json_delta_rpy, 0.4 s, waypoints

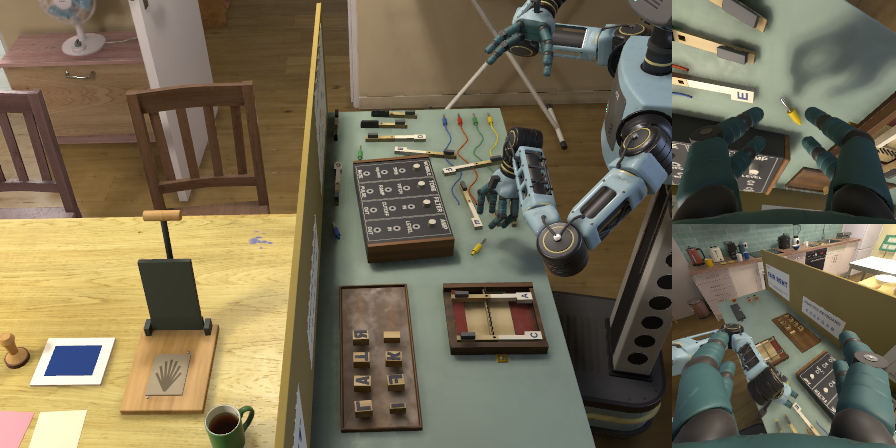R 361 88 483, 30 87 -39, 94 -34 -4, 112, tips 19 -66 131, 19 66 131, -19 66 131, -19 -66 131. L 371 170 88, 22 14 -97, -54 84 0, 42, tips 19 29 132, 19 -29 131, -19 -29 131, -19 29 131. Base. Camera 417 1523 1264, 19 -72 -67, -97 -22 -4

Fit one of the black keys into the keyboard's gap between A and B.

{"right": {"position": {"x": 0.0, "y": -0.8, "z": 0.1}, "rotation": {"roll": 0.1, "pitch": -0.1, "yaw": 0.1}}, "left": {"position": {"x": -2.8, "y": -76.2, "z": -8.4}, "rotation": {"roll": 4.7, "pitch": -7.1, "yaw": -14.9}, "thumb": {"thumb_x": 0.0, "thumb_y": 0.2, "thumb_z": 0.0}, "index": {"index_x": 0.0, "index_y": -0.2, "index_z": 0.0}, "middle": {"middle_x": 0.0, "middle_y": 0.3, "middle_z": 0.2}, "ring": {"ring_x": 0.0, "ring_y": 0.4, "ring_z": 0.1}}}
